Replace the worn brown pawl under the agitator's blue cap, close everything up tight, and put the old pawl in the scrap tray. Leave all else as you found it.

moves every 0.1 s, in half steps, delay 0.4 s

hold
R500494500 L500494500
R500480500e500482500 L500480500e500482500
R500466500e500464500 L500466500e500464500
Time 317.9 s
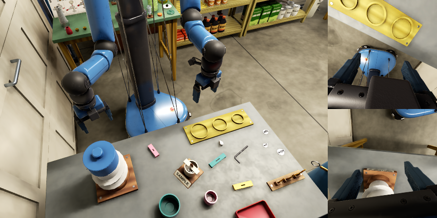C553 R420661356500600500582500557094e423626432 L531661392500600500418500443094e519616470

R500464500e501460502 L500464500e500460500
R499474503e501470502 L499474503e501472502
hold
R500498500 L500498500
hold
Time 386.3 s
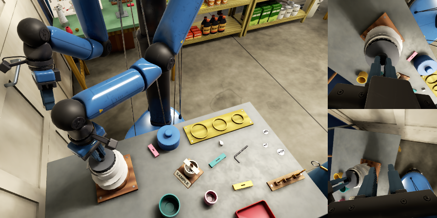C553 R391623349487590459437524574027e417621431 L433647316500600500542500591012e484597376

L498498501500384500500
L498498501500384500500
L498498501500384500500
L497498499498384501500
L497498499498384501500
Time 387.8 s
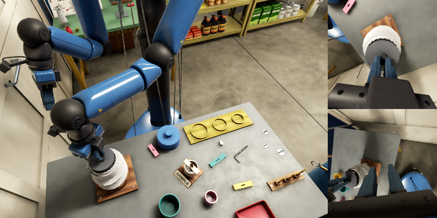C553 R391623349487590459437524574027e417621431 L433647316500600500478500403012e484597376

L498498501500478500500
hold
L501500502500508500500
L503502501500542500500
L502500499500580500500
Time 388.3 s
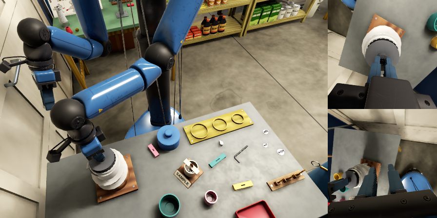C553 R391623349487590459437524574027e417621431 L433647316500600500559500419019e484597376

L502500499500598500500
L500500500500600500500
L500500500500600500500
L500498500500600500500
L500498500500598500500
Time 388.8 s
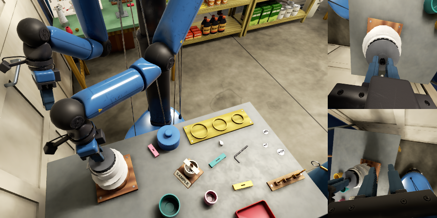C553 R391623349487590459437524574027e417621431 L433647316500600500521500402019e484597376

L501500502500598500500
L501500502500600500500
L500500500500600500500
L500500500500600500500
L500500500500592500481
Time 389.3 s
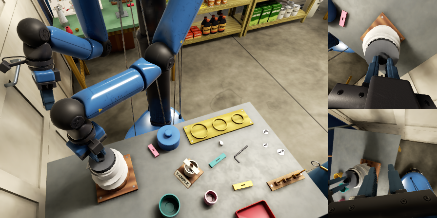C553 R391623349487590459437524574027e417621431 L433647316500600500432500426019e484597376

L500498500500556500500
L500498500500520500500
hold
L498500501
hold
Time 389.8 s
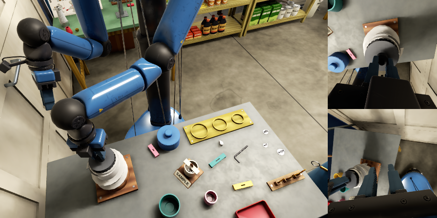C553 R391623349487590459437524574027e417621431 L433647316500600500400500506019e485597376

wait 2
L498500501500456500500
L498500501500414500500
L498500501500402500500
L498500501500402500500
L498500501500400500500
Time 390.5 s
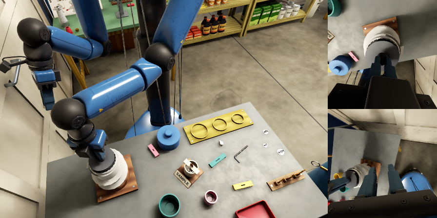C553 R391623349487590459437524574027e417621431 L433647316500600500401500510012e485597376

L498500501500400500500
L498500501500400500500
L498500501500400500500
L498500501498400501500
L498500501498402501500
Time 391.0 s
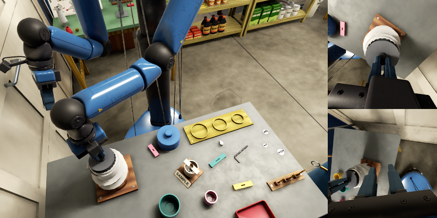C553 R391623349487590459437524574027e417621431 L433647316500600500430500429011e484597376

L500500500500402500500
L500500500501408502500
L498500501500442500500
L498500501500480500500
hold
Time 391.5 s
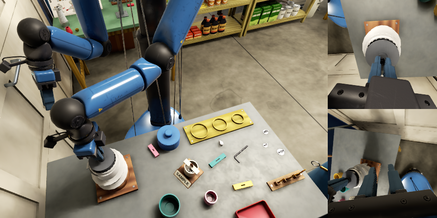C553 R391623349487590459437524574027e417621431 L433647316500600500518500402011e484597376

hold
L500500500500500500529
hold
hold
hold
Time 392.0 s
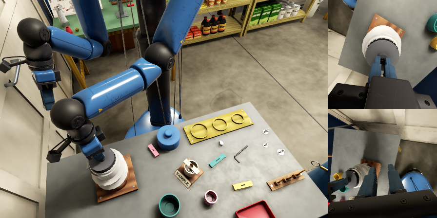C553 R391623349487590459437524574027e417621431 L433647316500600500559500419011e484597376

hold
hold
L500500500
L500508500
L501518502
L501522502
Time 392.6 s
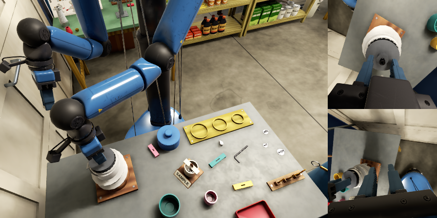C553 R391623349487590459437524574027e417621431 L433647316500600500559500419040e484597376

L500518500
hold
hold
L500500500500500500460
hold
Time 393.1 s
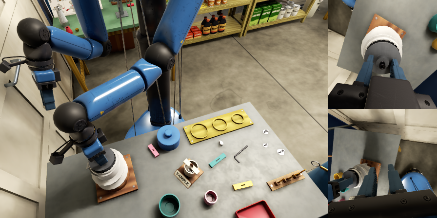C553 R391623349487590459437524574027e417621431 L433650316500600500559500419040e485597377

hold
hold
hold
hold
hold
hold
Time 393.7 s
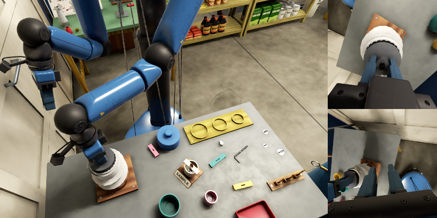C553 R391623349487590459437524574027e417621431 L433651316500600500559500419026e485597376

L501494502
L501490502
L500488500
L500490500
L500494500
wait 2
L500488500
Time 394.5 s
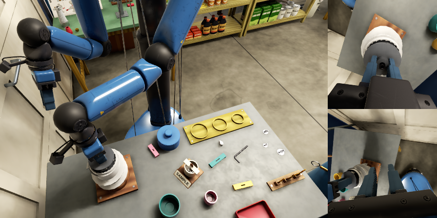C553 R391623349487590459437524574027e417621431 L433650316500600500559500419026e485597376

L500476500
L501472502
L507474501
L528482503
L553490506500498500500
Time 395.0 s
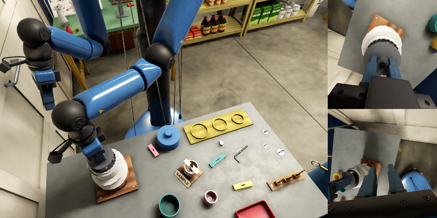C553 R391623349487590459437524574027e417621431 L433648316500600500559500419026e484597376

L580504507
L598516508500496500500
L601532509
L593548506502496499500
L570572499502494499500
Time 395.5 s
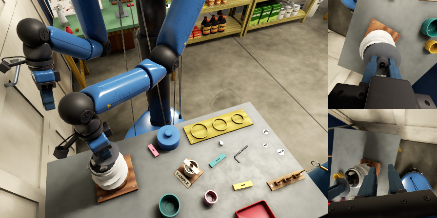C553 R391623349487590459437524574027e417621431 L441642317500600500560500420026e488600378

L543592493499494498500
L524604491499496498500
L516608491498496501500
L525606497498494501500
L537600505498494501500
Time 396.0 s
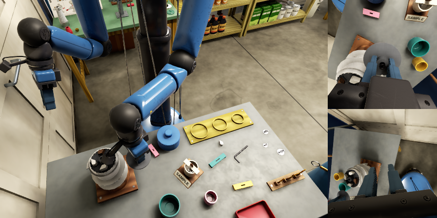C553 R391623349487590459437524574027e417621431 L465657317500600501563501423026e503610385

L534594507498496501500
L521584503
L510562502500498500500
L503544501
L498534501
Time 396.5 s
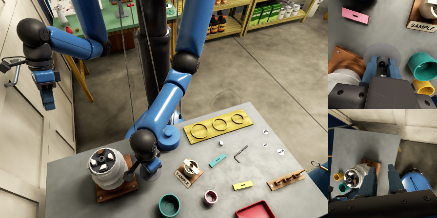C553 R391623349487590459437524574027e417621431 L473686317500600501567500426026e507612387

L497526499498500501521
L500514500
hold
hold
hold
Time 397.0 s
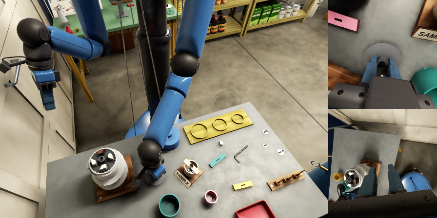C553 R391623349487590459437524574027e417621431 L475701317500600500568500426026e506610383

hold
hold
hold
hold
R522514486505494502500 L500478500
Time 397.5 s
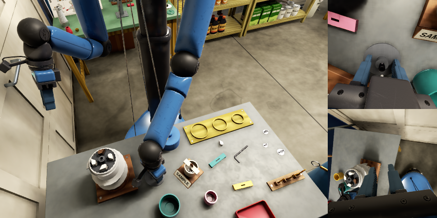C553 R391623349487590459437524574027e417621431 L475702317500600500568500426047e506609383

R544530471512484503500 L501456502
R564542458519476502500 L507446506500506500500
R580552448523468503500 L516440510502514499500
R584558444527462501500 L532430523502526499500
R586558443528460498500 L551422534500538500500
R586554443527462496500 L569428541500544500500
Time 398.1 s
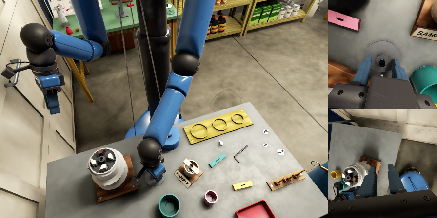C553 R396626346488592463432520571027e417621429 L475697317500600500568500426047e507611385

R586548448524464495500 L583440546502546499497
R572534456518472496500 L593460545501550497500
R553522467512480497500 L601478544501552497500
R527510481507490497500 L605492547502552499500
R506502495 L605502547500552500500
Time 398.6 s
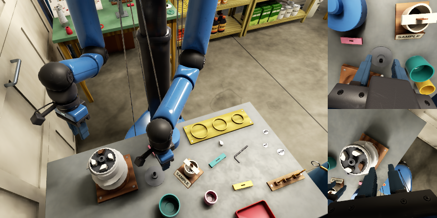C553 R416641332496598482413505549027e418619411 L484680323499600500549500413047e515617399

R500498500499500498500 L606504548499552498500
L604506549501552497500
L605508551501550497500
R500500500 L602512550502548499500
L595522549502544499500
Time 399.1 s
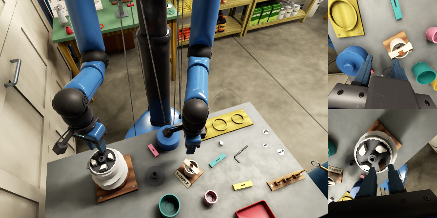C553 R431648323500600496405501532027e421616400 L510672335499600500503500400044e524621416

L584532543499538498500
L555542530499530498500
L530548517501520497500
L512542508501510497500
L503530501
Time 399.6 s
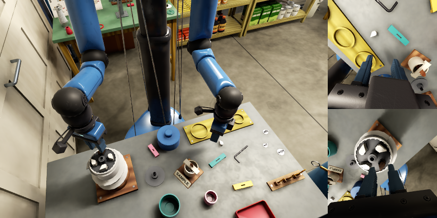C553 R431648323501600495405502532027e421616400 L541675350499600500453500412044e524621428

L502516499
hold
hold
hold
R499510503504500500500
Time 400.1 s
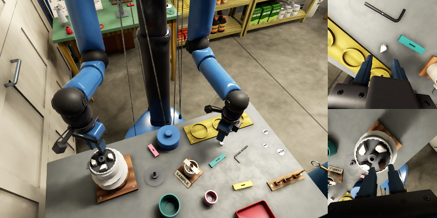C553 R431648323501600495405502532027e421616400 L549686354500600500440500420044e523621430

R500520504507502501500
R499522503507502501500
R500522500
R500522500
R501520502
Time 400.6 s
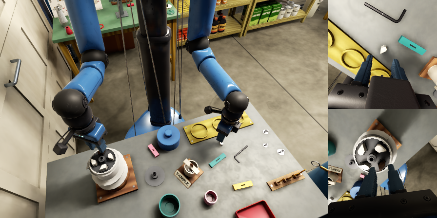C553 R430649324501600498405501533027e421616400 L549687354500600500440500420044e523621429

R501512502
hold
hold
R500498500500500500494
hold
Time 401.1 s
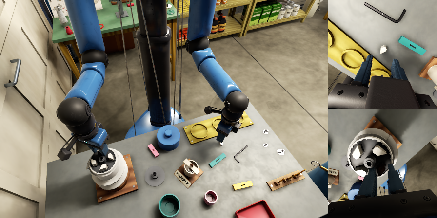C553 R431655324500600500406500533027e421616400 L549687354500600500440500420044e523621429

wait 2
R500500500500500500494
hold
R498500501500500500494
hold
R498500501500500500494
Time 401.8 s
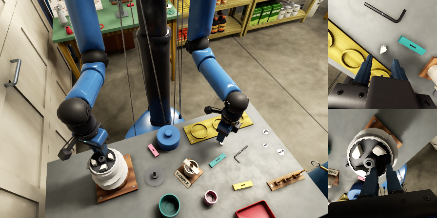C553 R431655324500600500406500533017e421616401 L549687354500600500440500420044e523621429

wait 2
R498492501
R498482501
R498476501
R497478499498502501500
R489486501496504502500
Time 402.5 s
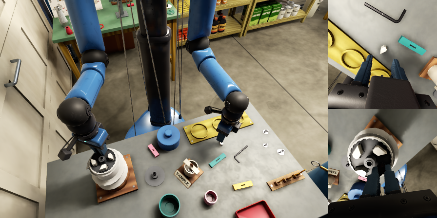C553 R431655324501600500406501533015e421616401 L549687354500600500440500420044e523621429

R474492505495506502500
R456484518488510503500
R438472533480516505500
R429456546477520506500
R427442553474522505500
